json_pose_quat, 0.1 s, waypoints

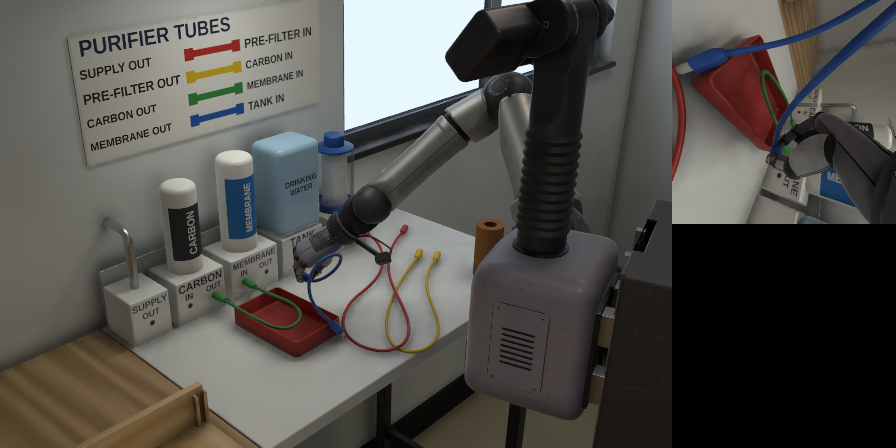R 524 -199 75, 43 -29 -86, 54 84 -1, 3, tips 14 29 104, 15 50 105, 5 38 53, -9 37 46. Base. Camera -151 869 767, 45 -79 -42, -87 -49 -1
{"arm": {"position": [0.524, -0.199, 0.075], "rotation": [0.257, 0.267, 0.925, -0.081], "gripper": 0.003, "thumb": [0.014, 0.029, 0.104], "index": [0.015, 0.050, 0.105], "middle": [0.005, 0.038, 0.053], "ring": [-0.009, 0.037, 0.046]}, "base": [0.000, 0.000, 0.000]}

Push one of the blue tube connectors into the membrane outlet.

{"arm": {"position": [0.575, -0.228, 0.045], "rotation": [0.257, 0.200, 0.944, -0.056], "gripper": 0.000, "thumb": [0.017, 0.052, 0.094], "index": [0.017, 0.027, 0.095], "middle": [0.005, 0.037, 0.053], "ring": [-0.009, 0.036, 0.047]}}
